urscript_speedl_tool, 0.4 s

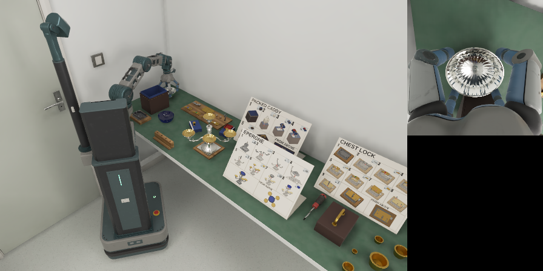R -279 1145 2047, 0 100 0, 27 0 -96, 122, tips 0 -70 157, 69 0 157, 0 71 157, -71 0 157. Base. Camera 2001, 0 62 79, 100 0 0

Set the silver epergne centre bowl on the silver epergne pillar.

speedl(in_tool([0.000, 0.001, -0.014, 0.00, 0.00, 0.00]), a=5)
rq_move(96)
set_thumb([0.000, 0.036, 0.000])
set_index([-0.054, 0.000, -0.001])
set_middle([0.000, -0.053, -0.001])
set_ring([0.055, 0.000, 0.000])
set_base([0.000, 0.000, 0.000])
